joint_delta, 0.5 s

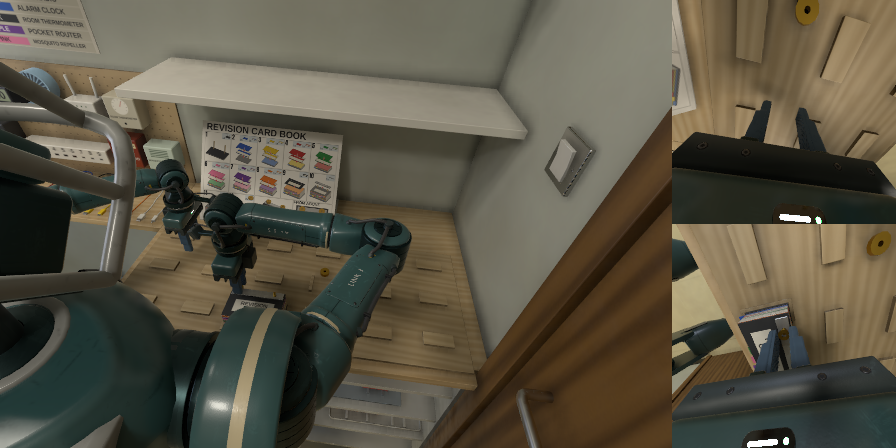R joints 84 28 -88 115 -95 91 -2, 370 -61 87, 0 0 -100, 100 -3 0, 15. L joints 78 27 -83 82 -101 90 -37, 521 120 55, 0 0 -100, -100 3 0, 36. Torso joints 346. Base. Camera -96 -286 700, 76 3 -65, 9 -99 6

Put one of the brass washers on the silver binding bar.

R492500493498489493498497 B500500500
